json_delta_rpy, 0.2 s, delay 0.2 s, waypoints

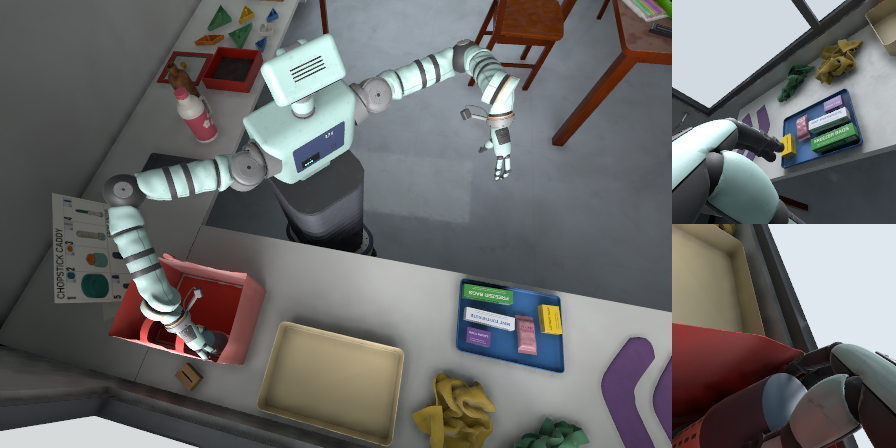R 365 -593 217, 1 0 -100, 99 -10 1, 51, tips 15 5 106, 22 69 106, 1 68 105. L 464 343 393, 0 0 -100, -96 29 0, 81, tips 13 10 103, 18 -89 104, 3 -89 105. Base. Camera 687 -276 1183, -38 18 -91, 57 82 -7

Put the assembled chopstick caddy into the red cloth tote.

{"right": {"position": {"x": 0.1, "y": -0.7, "z": -1.9}, "rotation": {"roll": 0.2, "pitch": 0.3, "yaw": 0.0}, "grip": 0.97, "thumb": {"thumb_x": -6.0, "thumb_y": -11.0, "thumb_z": -3.0}, "index": {"index_x": 1.0, "index_y": 15.5, "index_z": -1.0}, "middle": {"middle_x": -1.0, "middle_y": 24.4, "middle_z": -1.0}}, "left": {"position": {"x": 0.8, "y": -1.3, "z": 0.2}, "rotation": {"roll": 0.0, "pitch": -0.1, "yaw": 0.4}}, "base": {"forward": -0.2, "left": -0.4, "turn_left": 0.0}}
